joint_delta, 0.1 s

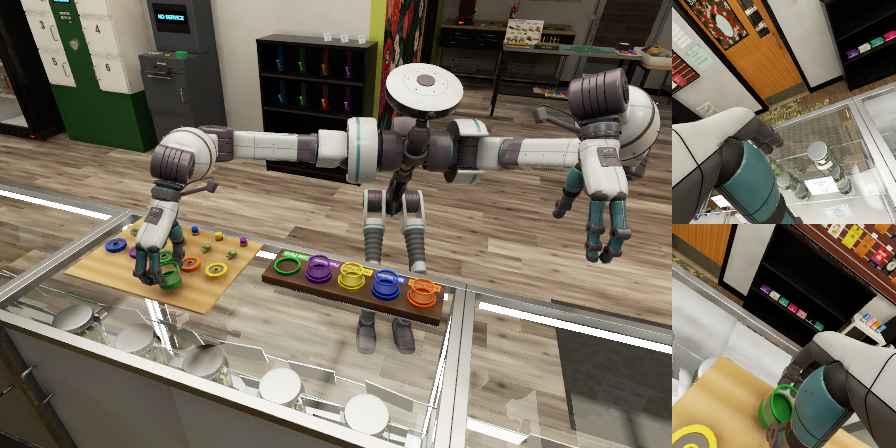R joints -9 97 60 91 79 -72 27, 716 -682 61, -1 0 -100, 94 -33 0, 46, tips 22 23 153, 30 89 154, 6 90 154. L joints 146 39 -73 87 76 -95 45, 832 172 264, 0 0 -100, -100 0 0, 119, tips 21 14 152, 30 -130 154, 6 -130 154. Torso joints 281. Base. Camera 1462 -301 678, -84 2 -54, 1 100 2

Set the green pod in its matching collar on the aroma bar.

R516502502539493474537485t502519496i500487497m500492498 B500500500
